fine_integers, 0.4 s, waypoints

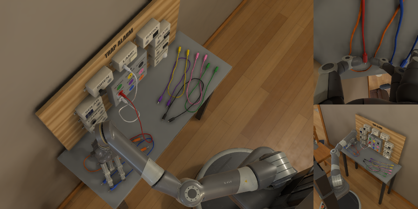R 620 486 14, 0 24 -97, -99 16 4, 18, tips 0 -22 158, 30 123 158, 0 20 160, -30 121 160. Base. Camera 237 573 1490, 25 -29 -92, -70 -71 3
62039,48555,1428,-19226,22688,2822,1789,0,-2155,15770,3034,12313,15826,0,1964,16003,-3034,12073,16048,0,0,0

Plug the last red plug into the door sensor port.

62074,48722,1005,-19220,22376,2454,1819,0,-2180,15838,3034,12442,15713,0,2024,16013,-3034,12442,15710,10,0,0
